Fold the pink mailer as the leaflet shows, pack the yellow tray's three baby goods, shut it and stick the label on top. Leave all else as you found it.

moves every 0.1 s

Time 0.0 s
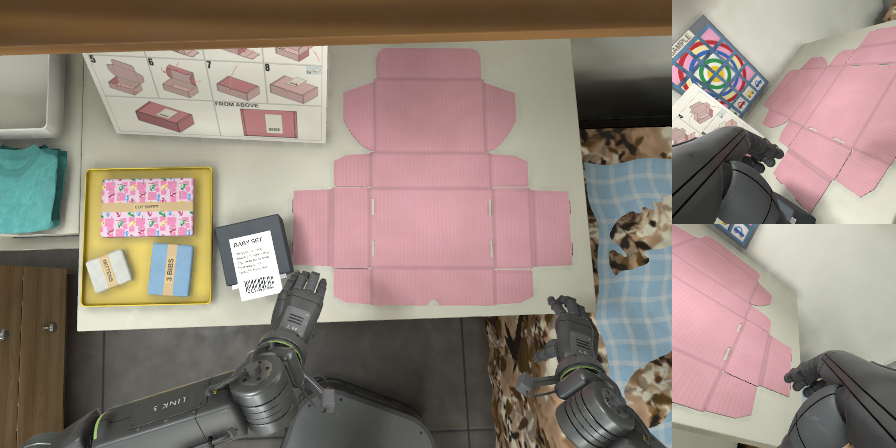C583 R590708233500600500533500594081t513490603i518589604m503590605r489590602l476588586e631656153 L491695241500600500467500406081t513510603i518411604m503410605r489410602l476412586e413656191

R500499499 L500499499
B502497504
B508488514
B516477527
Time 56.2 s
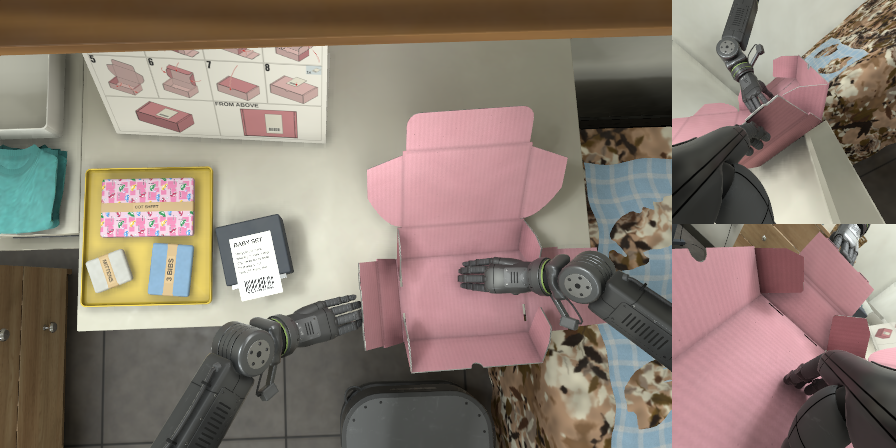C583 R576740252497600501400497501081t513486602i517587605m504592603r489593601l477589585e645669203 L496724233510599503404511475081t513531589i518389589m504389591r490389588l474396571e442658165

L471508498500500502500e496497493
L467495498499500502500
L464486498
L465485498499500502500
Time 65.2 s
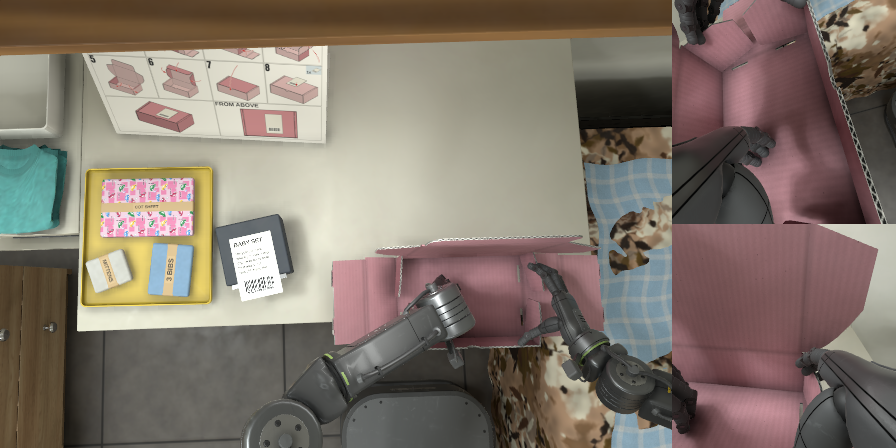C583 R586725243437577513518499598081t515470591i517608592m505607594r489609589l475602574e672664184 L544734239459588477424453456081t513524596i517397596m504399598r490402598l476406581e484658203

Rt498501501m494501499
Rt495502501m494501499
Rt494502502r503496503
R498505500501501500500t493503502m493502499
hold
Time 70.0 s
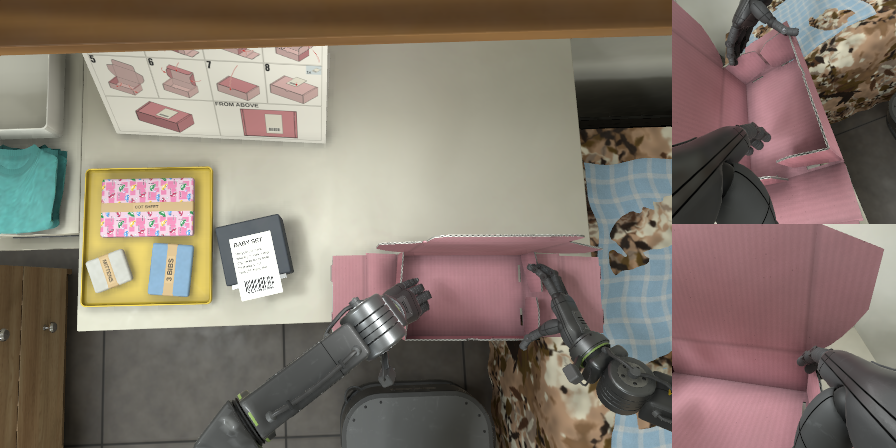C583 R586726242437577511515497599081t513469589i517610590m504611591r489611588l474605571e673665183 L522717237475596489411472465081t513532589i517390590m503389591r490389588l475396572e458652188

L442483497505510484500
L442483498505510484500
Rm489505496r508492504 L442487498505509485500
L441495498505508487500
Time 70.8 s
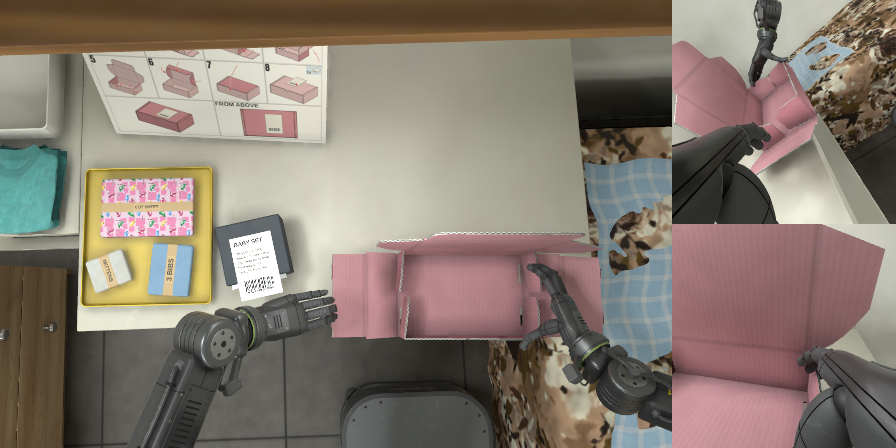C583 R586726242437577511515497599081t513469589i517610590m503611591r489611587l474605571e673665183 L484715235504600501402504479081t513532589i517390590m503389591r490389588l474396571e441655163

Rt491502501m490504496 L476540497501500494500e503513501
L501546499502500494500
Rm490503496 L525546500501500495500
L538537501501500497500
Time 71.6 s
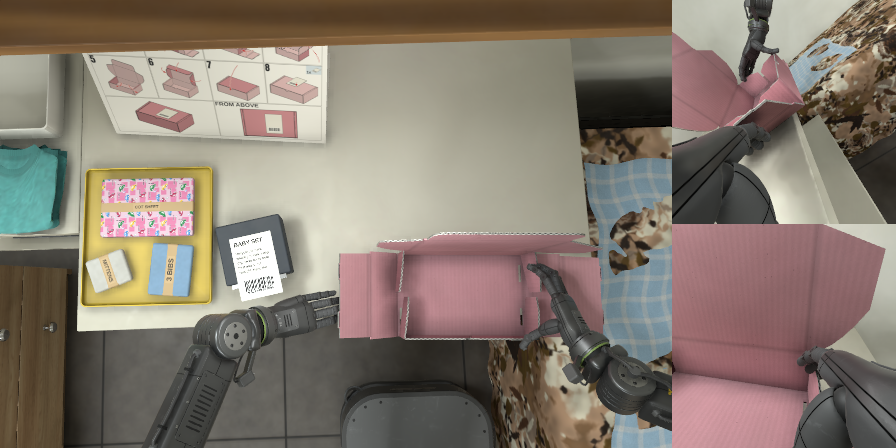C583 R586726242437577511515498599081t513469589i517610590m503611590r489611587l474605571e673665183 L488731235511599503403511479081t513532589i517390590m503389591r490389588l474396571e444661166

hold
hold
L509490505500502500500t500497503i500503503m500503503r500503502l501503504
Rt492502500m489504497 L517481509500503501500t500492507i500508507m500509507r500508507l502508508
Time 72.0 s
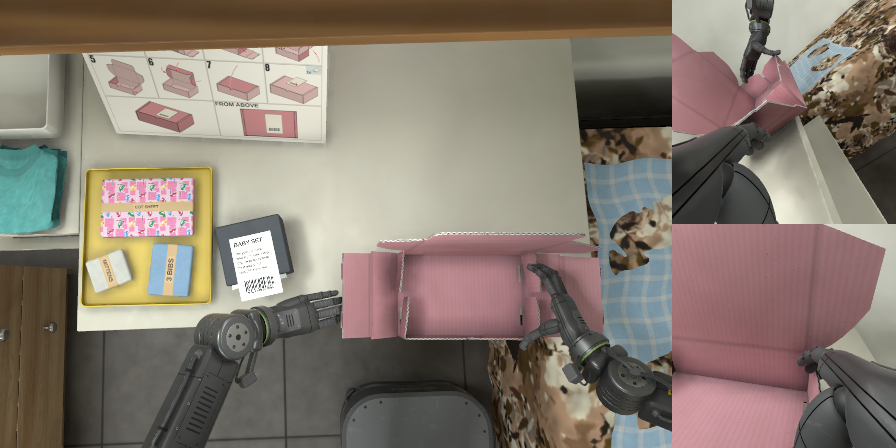C583 R586726242437577511515498599081t513469589i517610590m503611590r489611587l474605571e673665183 L489730235511599503403511480081t513532589i517390590m503389591r490389588l474396571e444661167

L523474513500505502500t500488509i500512509m500513509r500512509l502511510e507490516
L525473513500505502500i500514509m500513509r500512509l501510509
Rt492502501r508491505 L525475511500506501500t500494504i500514508m500513507r500512508l500510508
L527478508500505500500t500496502i500512506m500512505r500512506l500510507
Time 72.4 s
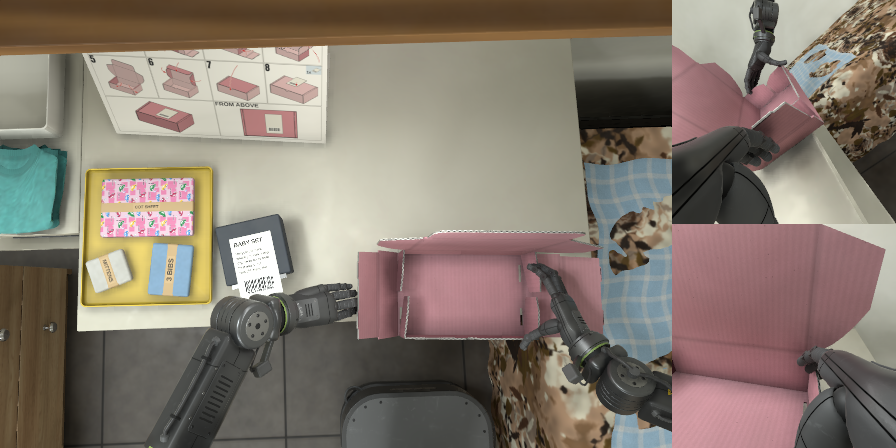C583 R586726242437577512515497599081t513468588i517610590m503611591r489611588l474605571e673665183 L497720240509600502401509486081t513520598i517406601m504405603r490403599l476408583e446657172

L527482505500505497500t500496502i500512504m500512502r500513503l500510506
L529486504500504494500t500494503i500510502m500511501r500513501l501509504
Rt492502502m490503497 L530490503500503491500t500493504i500509501m500512500r500511500l501510504
Rr509491505 L532492505501503489500t500493503i500511500m500512500r500513500l500509503
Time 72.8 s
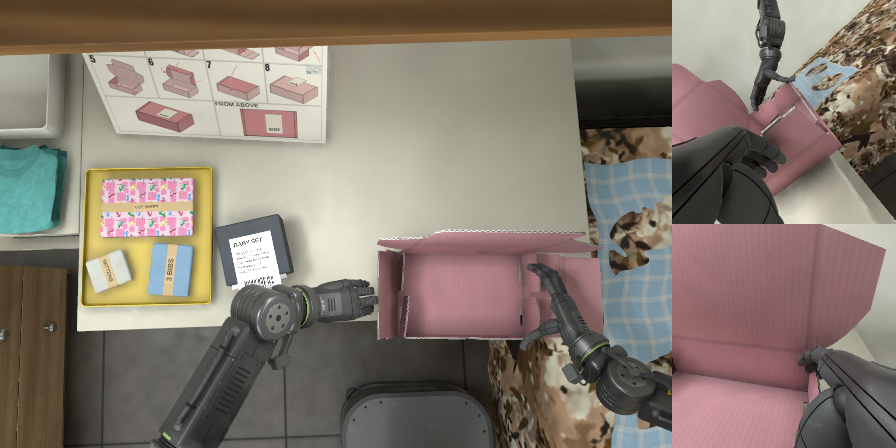C583 R586726242437577512515497599081t513469588i517610590m503611591r489611588l474605571e673665183 L507715242515599502401515491080t513513602i517420605m504421605r490420602l477421590e449658176

L533495505501504488500t500489503i500512500m500512500r500513500l500510502e511509511
Rt492502501 L534498505501505487500t500489502i500510500m500505500r500505500e514512513
Rm490502497 L535502504500505485500t500488501i500505500m500504500r500505500e516516513
L536505503500505484500t500488500i500503500
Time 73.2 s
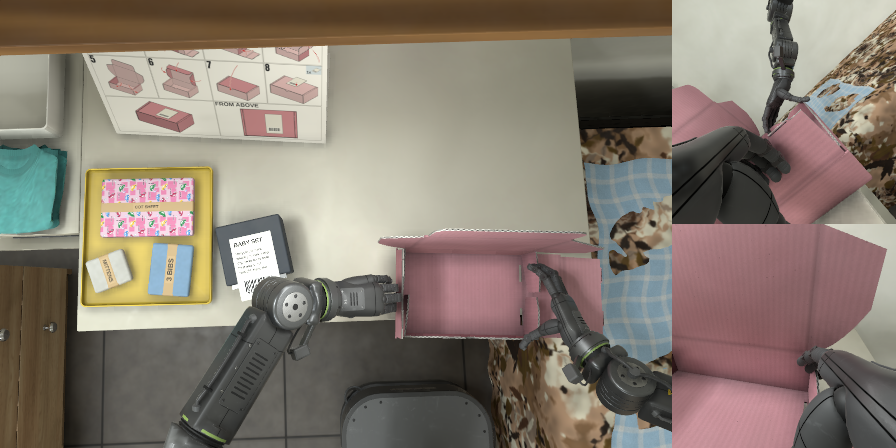C583 R586726242437577512515497599081t513469589i517610590m503611591r489611588l474605571e673665183 L518713244528596502404528496058t513502605i517431605m504432605r490430602l477431592e454662181

L535510501500503483500t500490500
Rt491502500 L533514500501502484500t500497500
L528517500501500489500t500494500i500505500m500501500
L523518500500500496500t501483498i500508499m500505499
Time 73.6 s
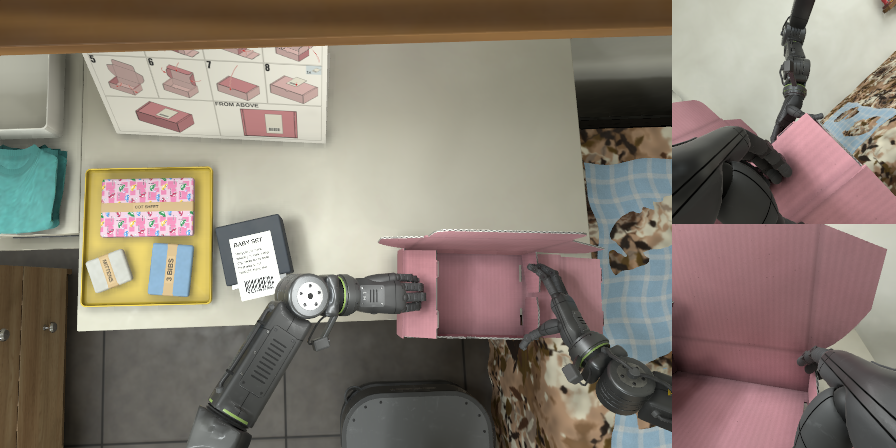C583 R586726242437577512515497599081t513469588i517610590m503611591r490611588l474605571e673666183 L532717244548588501412548500044t513492605i517437605m504434605r490433602l477431592e460671183

Rt492502501m489503497 L516517500500500504500t502472494i500512497m500507498
L508516500500500510500t500501500i500494501m500497501
Rt493502501 L504516500500500514500t499511501i500490501m500495501
L504519499500500517500t499515502i500488501e504488509
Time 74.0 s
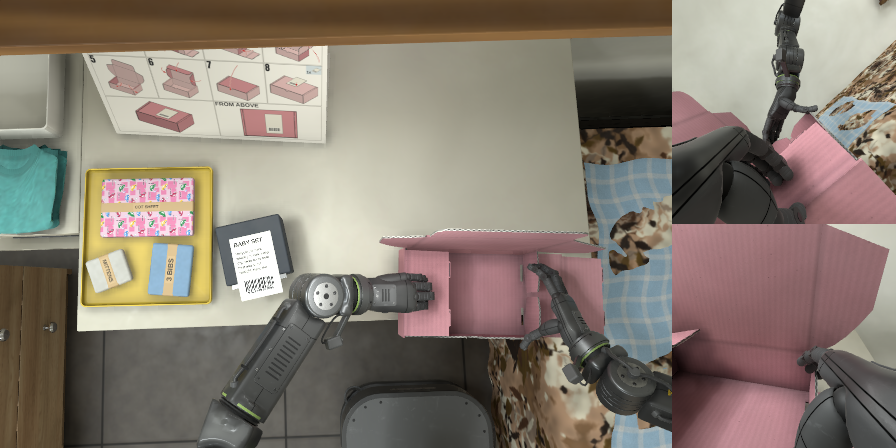C583 R586726242437577512515497599081t512469588i517610590m503611591r489611588l474605571e673666183 L535722244541591500409541500032t513481604i517438605m504435605r490433602l477431592e462671185

Rt494502501m490502498 L504519500500500518500t499511501i500490500e506485512
Rt495502501 L502517500501500520500t500503500i500498500m499498501
L501518500500500521500t500499500i500502500
Rr508490504 L499518500500499521500i500504500
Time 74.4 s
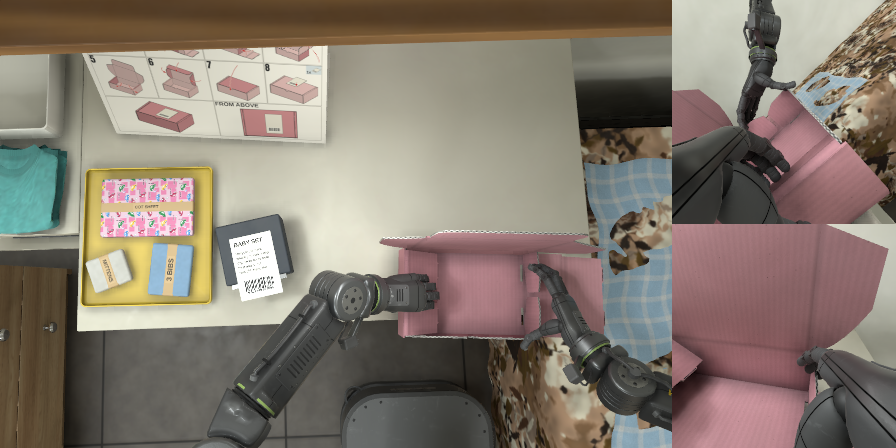C583 R587726242437577512515497599081t513468588i517610590m503611591r490611588l474605571e673666183 L536729244519598500402519500046t512490604i517431605m503431605r490433602l477431592e465666190

Rt495502502 L498518500500499520500
L496516500501500519500m500502501
Rt495502502 L497511500501500514500r499500500
Rr509492505 Li500502500
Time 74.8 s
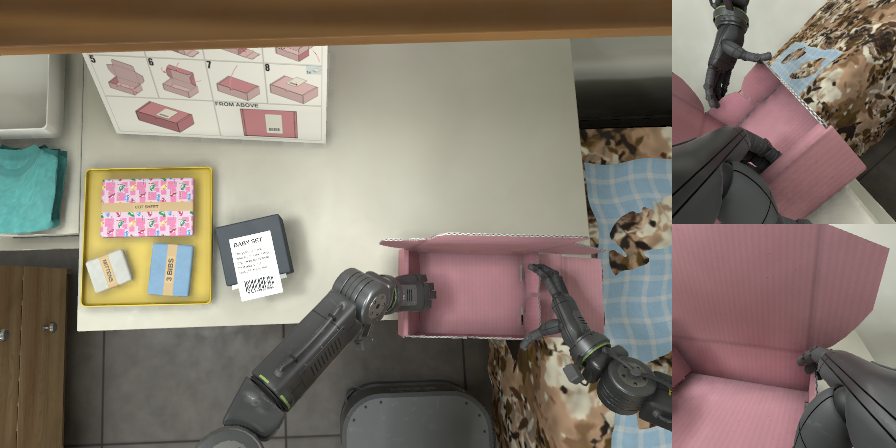C583 R587726242437577512515497599081t514469589i517610590m503610591r489610587l474605571e673666183 L534734244497600501400497500044t513489604i517433605m503432606r490433602l477431592e469662194

Rm490503497
Lm501502500
hold
L499500501t500497500m500502499r500503500l500501500
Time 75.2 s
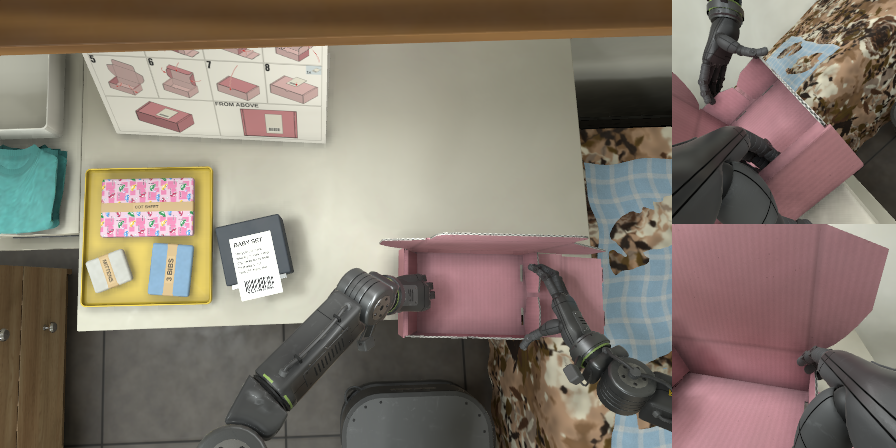C583 R587726242437577512515497599081t514469589i517610590m503610591r490611588l474605571e673666182 L534734244495600501400495499043t513489604i517433605m503433606r489433602l477431592e469661195

Rm490503496 L499501502502501499500t500492500i501500500m500501499r500508500l500507500
R499504501 L498501503505501499500t500488500i500499500r500512500l500510500
R499498500t495502501 L498501503508501499500t500489500r500499500l500510500
R499492500 L498501503509501499500t500489500l500510500
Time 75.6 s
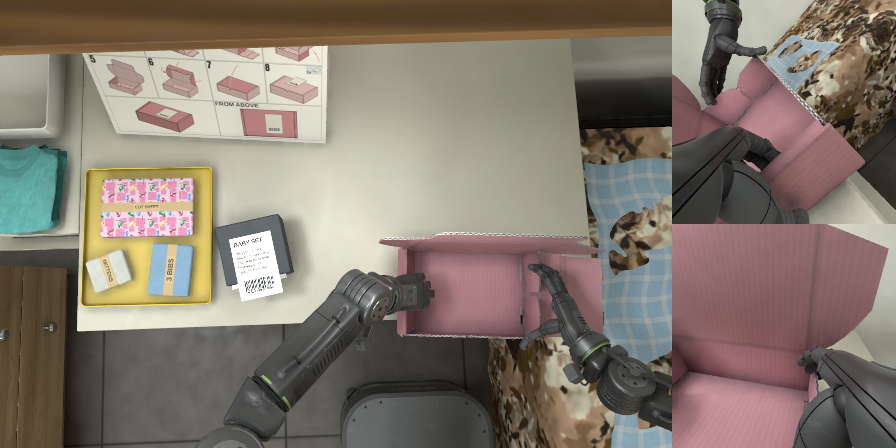C583 R587726242437577512515497599081t514469589i517610590m503610591r489611588l474605571e673666183 L534735245496600506400496500032t513478605i518433605m503434605r489438603l477441592e468662194

R499486499r509492504 L498501503509502499500t500498500i500501500m500501500r501501499l499500500
R501483497 L498500502509502499500t500497499i500505500m500503500r501501500l500496499e496498498
R508485495501500497500t499501501 L498500502508501498500t501492497i500508500m500504500
R516489493500500493500r509493503 L498500502508500498500t501488495i500508499m500504499r500502500
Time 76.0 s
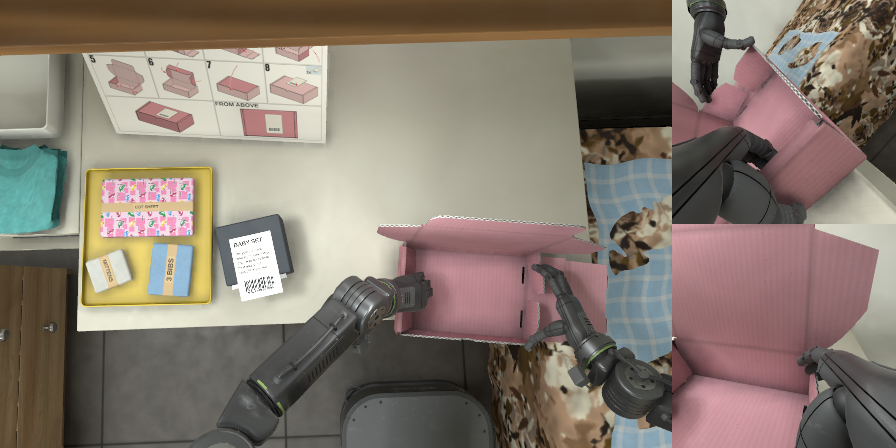C583 R587722242437577512515497599081t510470589i517610590m503610591r489610588l474605571e675663182 L533735247497599515400497502027t513475604i517435605m503435605r490437602l477440592e466661193

R523493492500501490500t501500500m491505497r509494503 L499500502508500498500t501490496m500504499l500499500
R525494491500501490500t502499499m491506496 L499500502509500498500t501493498i500507499m500506499l500501500
R525495490500501490500 L498500501509500498500t501498500i500507499m500506499r500503499
R525497489500500490500t501499499m490509494r509495502e510487489 L497501501508500498500r500504499
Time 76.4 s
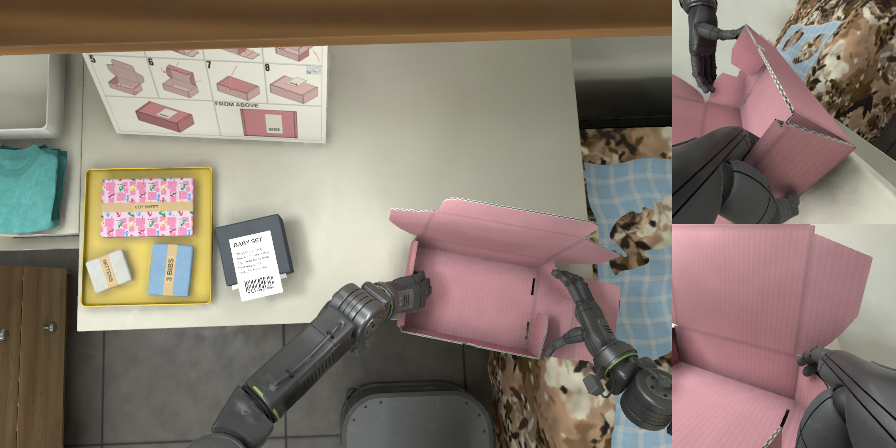C583 R596719239447584512515495599081t512470589i517610590m504606593r490610589l474605571e679658178 L533735249500596527400499502012t513465601i518441605m503439605r490437602l477438591e464662191

R525499488501500489500r509495502e511487488 L497503500t500499500m500505499
R525501487502499489500m488513492 L497506500503500499500t500496499m500503500r500502500l500501500
R525503486503499490500m487515491 L496507501501499499500r500502500
R518503486502499492500m494507495r501498501 L498505500t501494498i500503499m500503499
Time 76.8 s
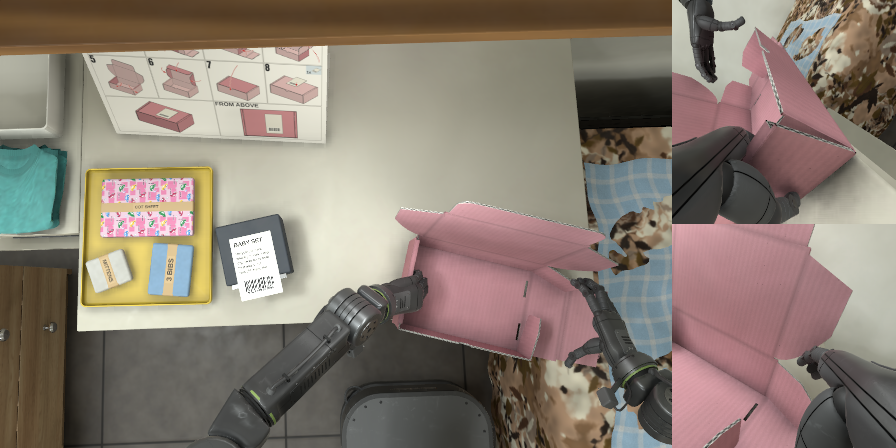C583 R604720235458590512512492599081t512469589i518610590m499616587r494606590l474605571e682655173 L532737249501595532400501502011t513466602i518444604m503441605r489439602l477438591e463663189

R510503491501499495500m501496502r499504498 Lt501493498r500501500
Rm504493505r496505497 Li500503500
Rm504494504r497505497 Lm500502500r500502500
Rm503495503r497504497 Li500503500m500503500l500501500
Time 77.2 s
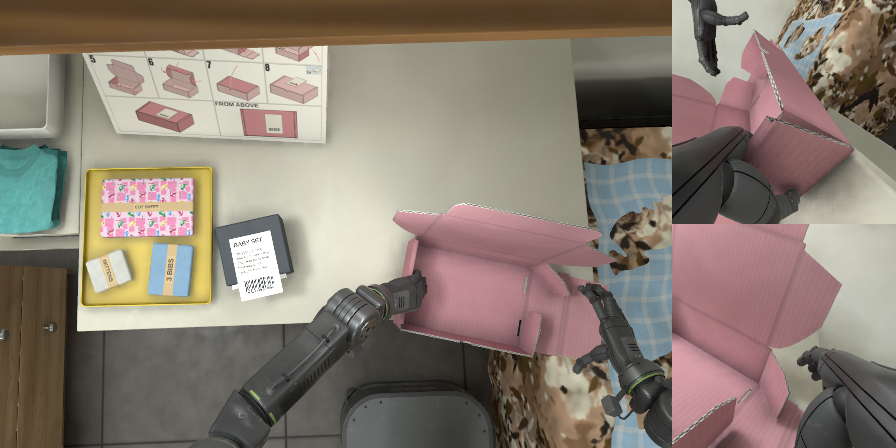C583 R607721233462591513510490599081t512469588i517610590m501613589r492609589l474605571e684654171 L532737249502595531400501502008t514463602i518444605m503442604r489439602l477438591e463664189

Rr498502498 Lt500494498i500504499
Rm502499501 Lm500504499r500502500
R500499498m501500501 Ll500501500
R501500497 L499501499t500493497
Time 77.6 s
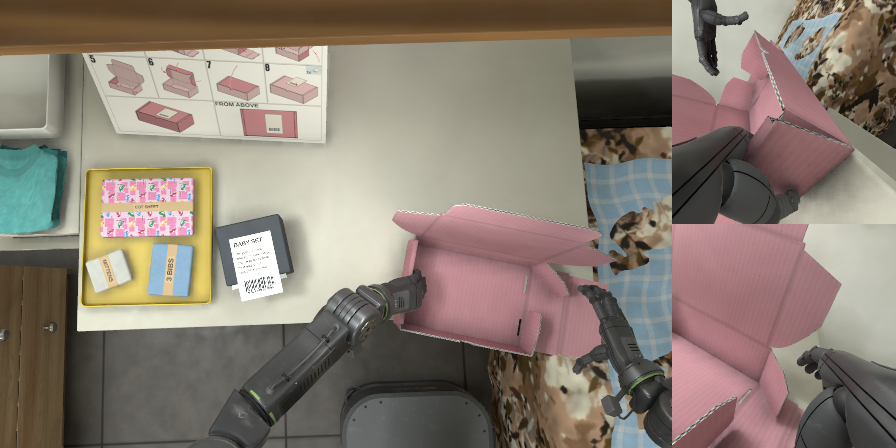C583 R607721233462591513510490599081t512469588i517610590m503611591r490611587l474605571e684654171 L532737249502595531400501502007t514464602i518445604m503443605r489440602l477439591e463664189

R504501495501499498500 L499503500r500502499
R510504490502497496500 L499506500
R514506486503496493500 L499508500i500504499
R516507483503496492500 L499510499499500501500r500501500
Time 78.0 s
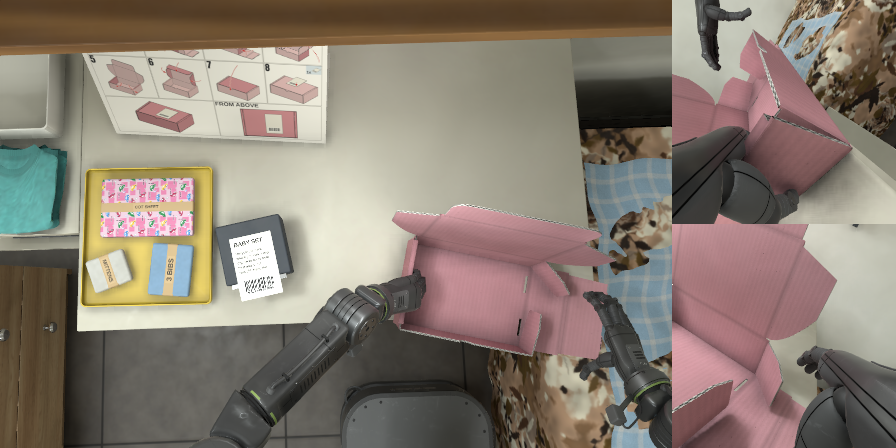C583 R610722230465593514507488599081t512469588i517610590m503611591r490611587l474605571e685654168 L532738250502595532400501502006t513463602i518446604m503443605r489440602l477439591e463665189

R517508483503495491500 L499512499
R517508484503495492500 L499514499l499501500
R515507486503495492500 L499515499t502494498l500501500
R510504491 Lr500501500
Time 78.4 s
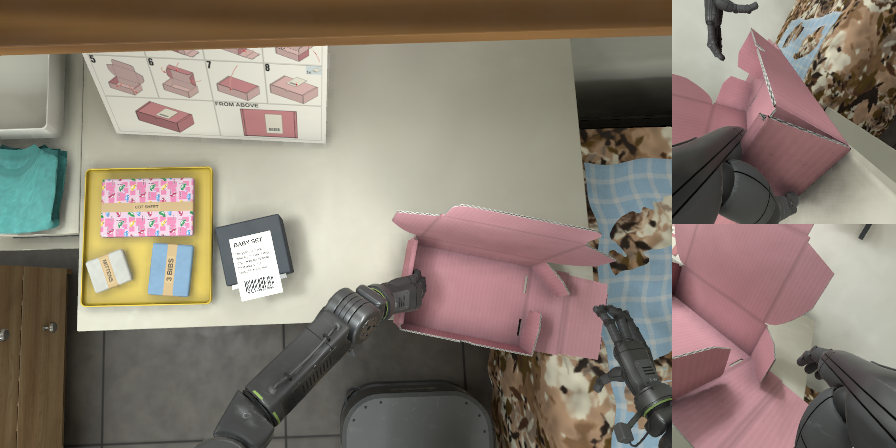C583 R618725223475595516499483598081t512469588i517610590m503611591r490611587l474605571e688654161 L533739249502595531400501502006t512464602i518447603m503444604r489441602l477440591e464666190

L498512499l500501500
L497504500i500502500r500501500
L497498500
L498497500
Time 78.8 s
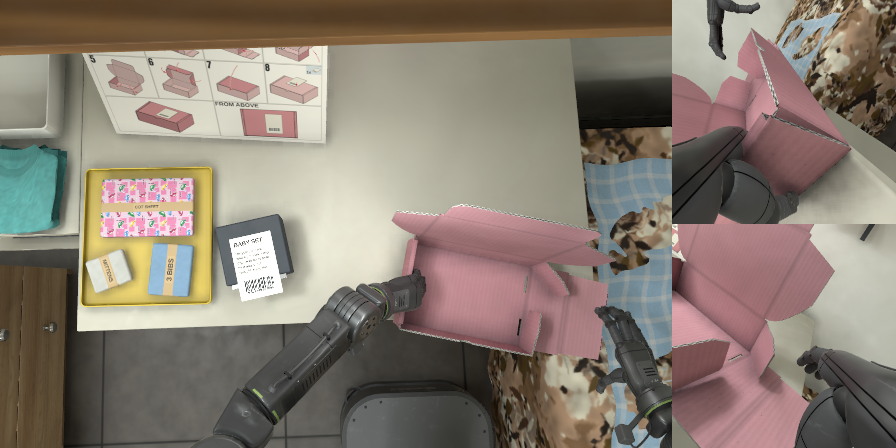C583 R618726223476596516498483599081t512469588i517610590m503611591r490611587l474605571e688653160 L532739250501595530400500502007t512464602i518446604m503444604r489441602l477440591e464665190

R499499499 L498497499501500500500i500503499m500503499r500502500l500501500
Li500504499
Lt501493497
Lt501492497
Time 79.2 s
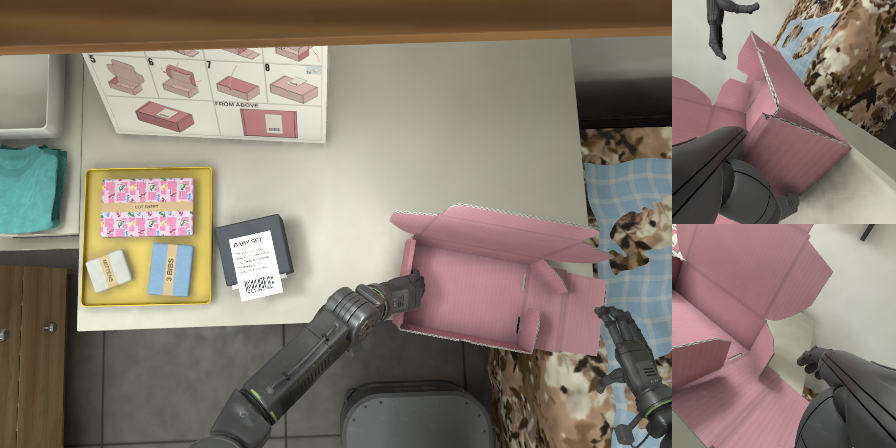C583 R618725223476596516498483599081t512469588i517610590m503611591r490611587l474605571e688653160 L532738250501595531400500502007t513465602i518447604m503444604r489442602l477440591e463665189

hold
Ll500501500
L500499498
hold
Lr500502500
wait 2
L500497499t501489495i500505499m500504499r500503499
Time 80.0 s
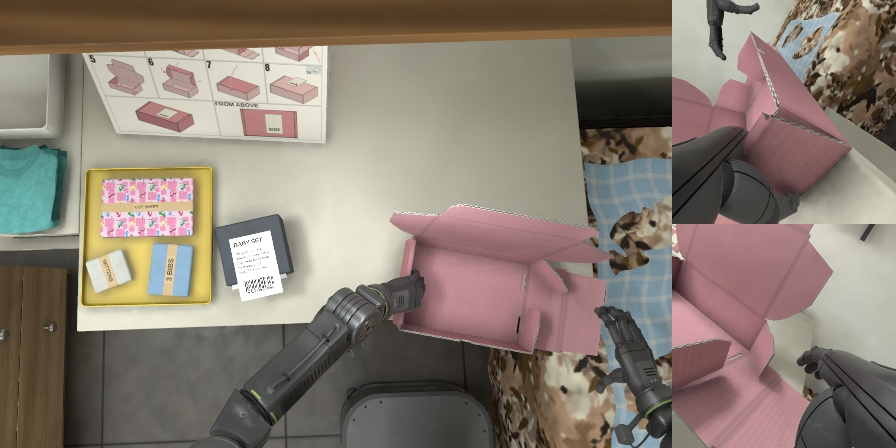C583 R618725223476596516498483599081t512469588i517610590m503611591r490611587l474605571e688653160 L532738249501595531400500502007t512465602i518447604m503444604r489442602l477441591e463665189

L500496499t503480490i499510497m501506498r501504499l500501500
L500494499t503477487i499512496m501507498r501505499l500502500
L500494499t503476487
Li500512496m500507498
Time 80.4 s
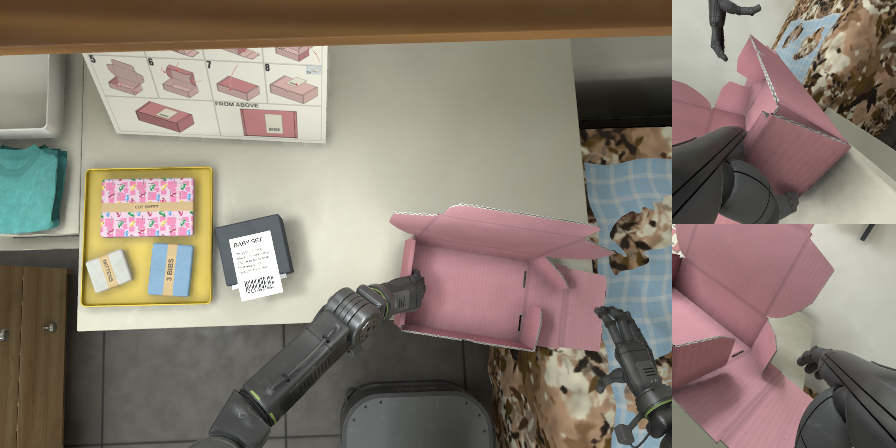C583 R618725223476596516498483599081t512469588i517610590m503611591r490611587l474605571e688653160 L532737249501595531400500502005t512464602i517448604m504445604r490444602l477442592e463664189

Ll500502500
Li500513495
hold
Lt504476486r500504499
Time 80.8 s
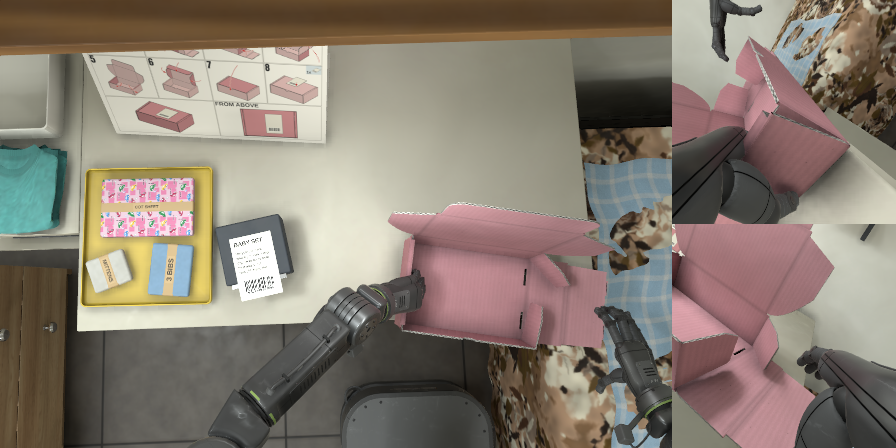C583 R618725223476596516498483599081t512469588i517610590m503611591r490611587l474605571e688653160 L532736249501595531400500502004t512464602i518448604m504446605r490444602l477443592e463664189

hold
hold
Lt503479489i499511496m500506498l501501500
L499500498t502481490i499510496m500505498
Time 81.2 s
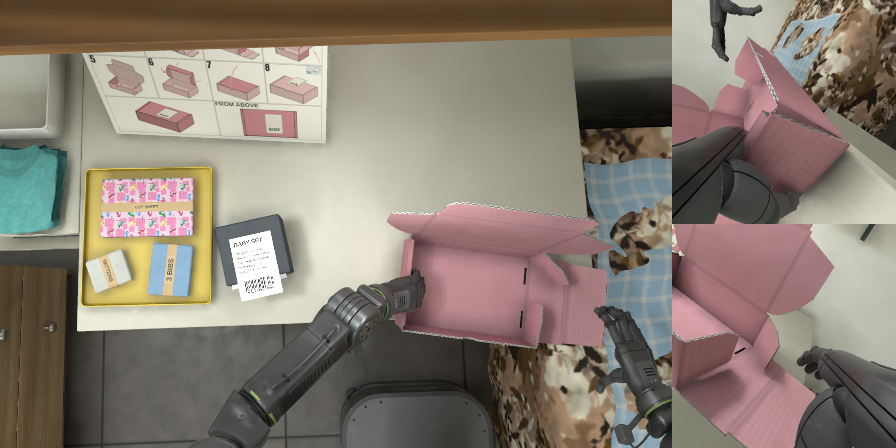C583 R618725223476596516498483599081t512469588i517610590m503611591r490611587l474605571e688653160 L532736249501595531400500502004t513464602i518448604m504446605r490444602l477443592e463664189

L499504498t502482491i499509497r500503499
L499508499t502483492i499508497m500504498
L500510499t501484492
L500511499
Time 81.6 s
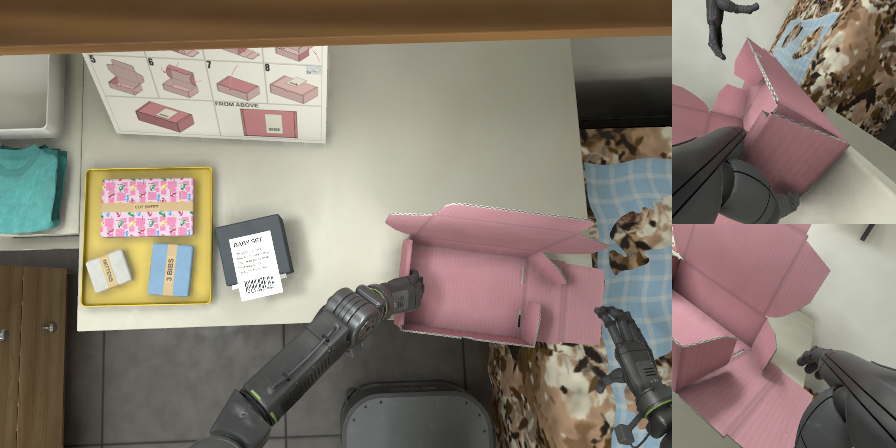C583 R618725223476596516498483599081t512469588i517610590m503611591r490611587l474605571e688653160 L532738249501595531400500502005t512464603i517448604m503446605r489444602l477443592e463665189

L500513498t501484493i500507498r500502499
L500516499e505508501
L500516499t503484493l499501500e505507501
L499514499e503506500
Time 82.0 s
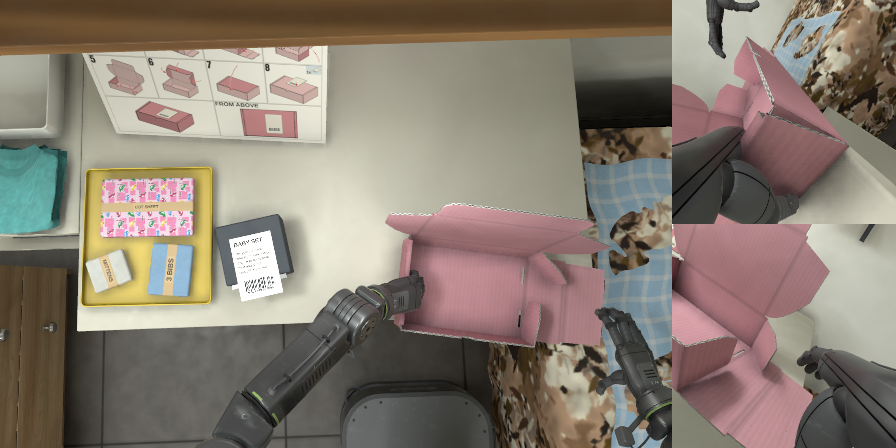C583 R618725223476596517498483598081t512469588i517610590m503611591r490611587l474605571e688653160 L532739249501595531400501501005t511465603i517449603m503447604r489445602l477444592e464666190

L499506499i500505499e500503499
L499498499l500501500e497497499
L499496499e498496500
Lt503484493
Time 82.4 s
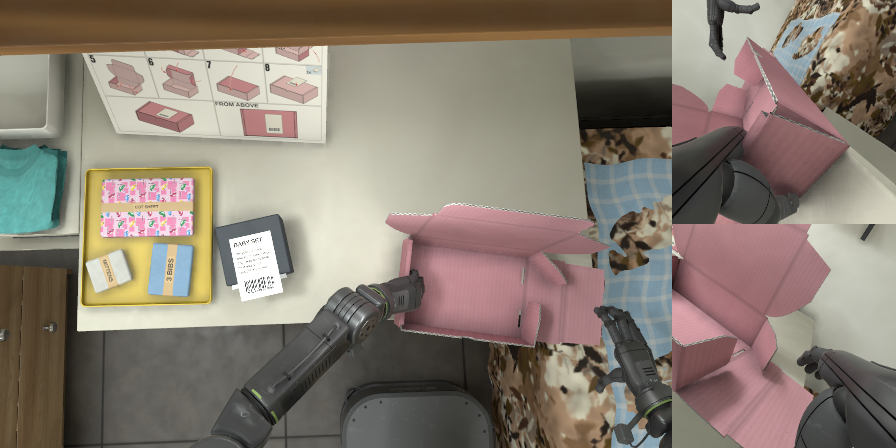C583 R618726223476596516499483599081t512469588i517610590m503611591r490611587l474605571e688654160 L532739249501595530400500502005t512465603i517448604m503446604r489445602l477444592e463665190

Ll500502500
Lt503485494i500507498
hold
hold
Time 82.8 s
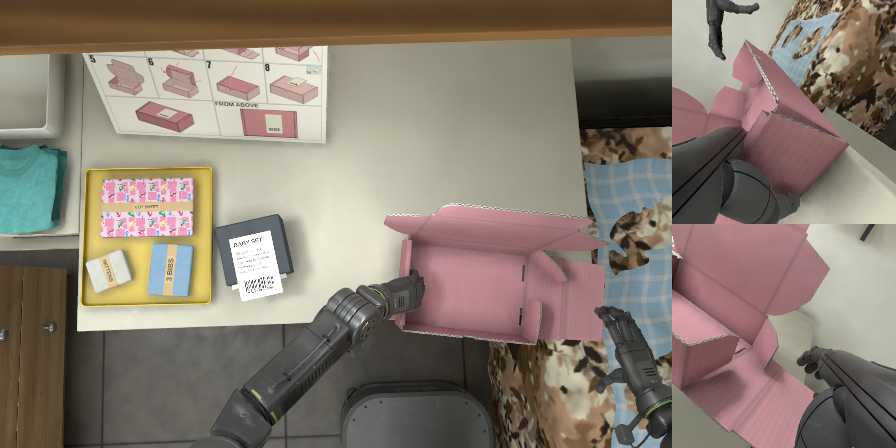C583 R618725223476596516499483599081t512469588i517610590m503611591r490611587l474605571e688653160 L532738249501595531400500502005t512465603i517448604m503446604r489445602l477445592e463664190

hold
L500502499t501487495m500504499
L500504499t501489495i500505498m500503499
L500506499t500490496
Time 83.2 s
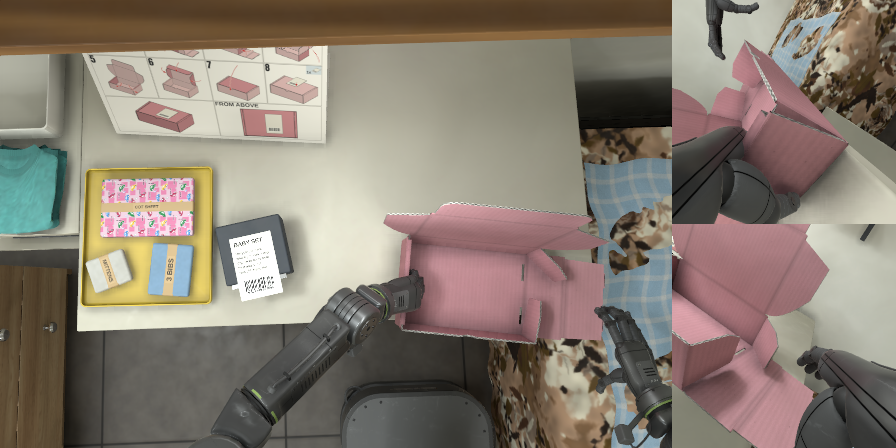C583 R618725223476596516498483599081t512469588i517610590m503611591r490611587l474605571e688653160 L532739249501595531400500502005t512465603i517448604m503446604r489445602l477445592e463664190

L499508499t500491497i500504499r500501500
L499510499t500491497i500503500m500502500
L499512499t501492497
L499513499t502492497i500501500m500501500
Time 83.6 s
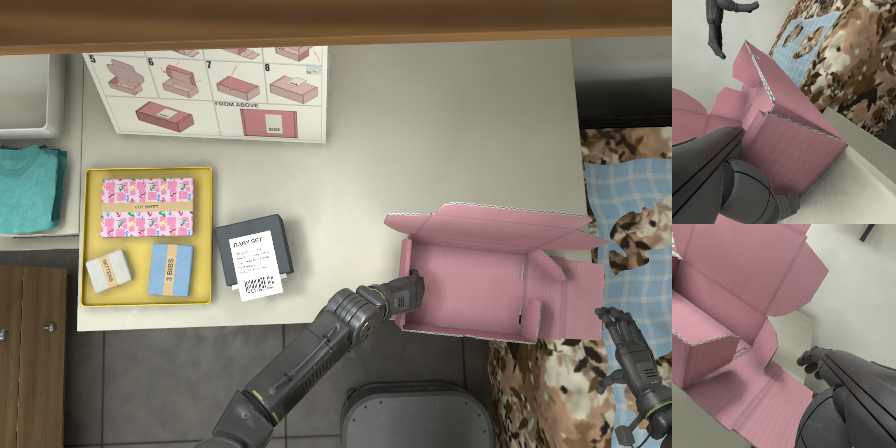C583 R618725223476596516498483598081t512469588i517610590m503611591r490611587l474605571e688653160 L533739249501595531400501502006t511466603i517449604m503447605r489446602l477445592e464665190

Ll500501500
L498512499
hold
Ll500501500
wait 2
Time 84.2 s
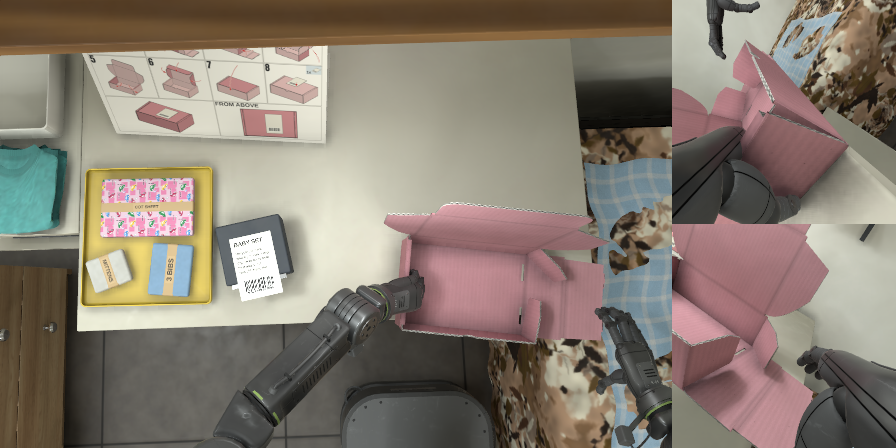C583 R618725223476596516499483598081t512469588i517610590m503611591r490611587l474605571e688653160 L533739249501595531400501502006t511467604i517450604m503447604r489446602l477446592e464666190

L498511500503501500500t502492498l500501500
L498511501506501500500t502493498i500499501
L498510502508500500500
L498510503509500500500t501493498m500499500l500501500
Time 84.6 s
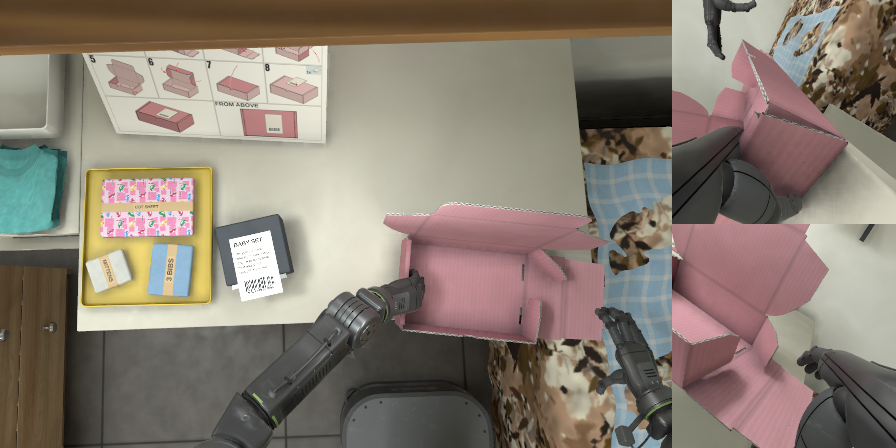C583 R618725223475596516499483598081t512469588i517610590m503611591r490611587l474605571e688653160 L533739250501593536400501502006t513467604i517450604m503447604r489446602l477447592e463666189

L498509503510500500500
L498509503510501500500t500494498
Li500499500l500502500
hold
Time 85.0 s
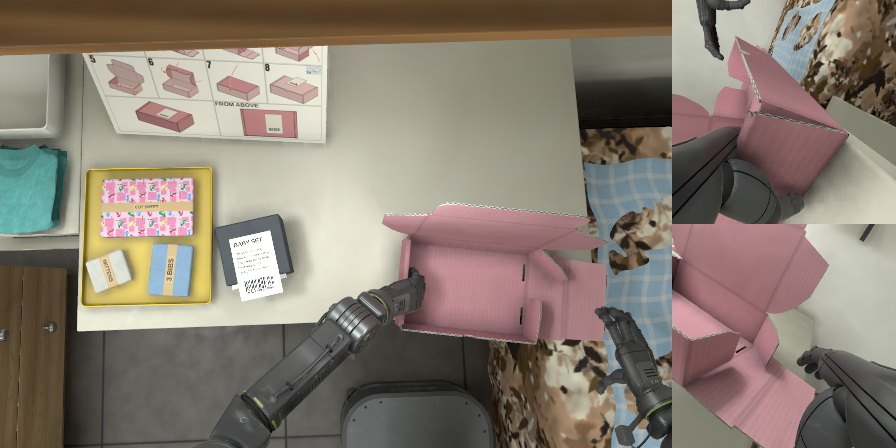C583 R618725223476596516499483598081t512469588i517610590m503611591r490611587l474605571e688653160 L533739251501590543400501502008t515468604i517448605m503446604r489446602l477447592e462665188

hold
hold
hold
hold
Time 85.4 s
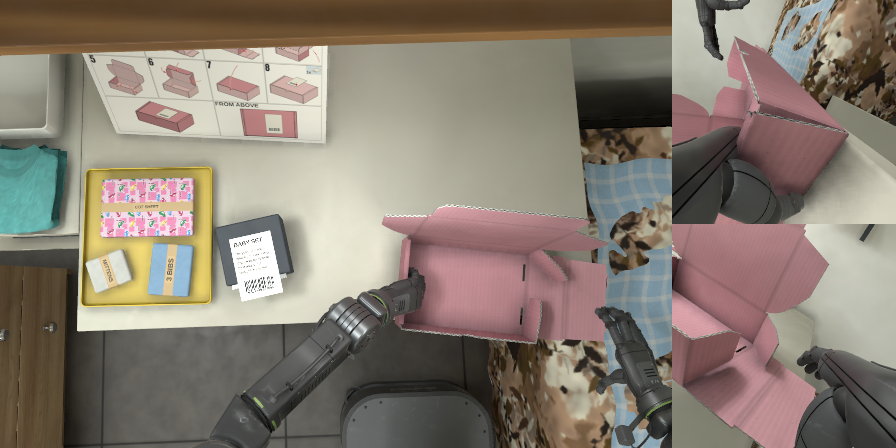C583 R618725223476596516499483598081t512469588i517610590m503611591r490611587l474605571e688653160 L533739251501590543400500502008t515467604i517448604m503446604r489446602l477447592e462665188

hold
R499501508498502498500t500505506i500495505m500494505r500495505l502495506 L498502500t498498499i500497501m500497501r500497501l499498500
R500501516496503496500t500510509i500489509m500488509r500489509l502490510 L497495500t498514502i501486502m500486502r500486502l498489501e497494500
R500502521495504494500t500511509i500488509m500487509r500489509l502489510 L497493501498502499500t498531502i500476502m500474501r500477501l499475498
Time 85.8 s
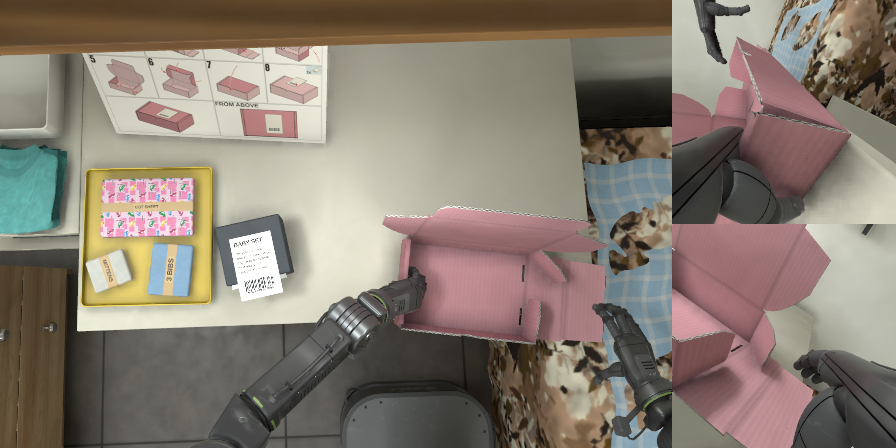C583 R618726227478597514500486599081t512475595i517603596m503603597r490604594l476598578e687654163 L532738251501590543400500503022t513474605i517439606m503438606r489438603l476440593e462664188

R501501521495504493500t500508505i500487508m500487508r500488508l501489509 L497492501492504499500t499536500i500474500m500478501r500475499l500475497
R501500520496505493500t500505503i500487507m500487506r500488507l500490507 L499491500487505498500i500482499m500483499r500482499
R502501520495505493500t500503502i500489506m500488504r500488505l500490506 L500489500485506498500t500513498i500490499m500491499l502492497
R501501521495504494500t500505502i500489503m500489502r500488503l500491505e487497526 L501476501483505499500l501495498
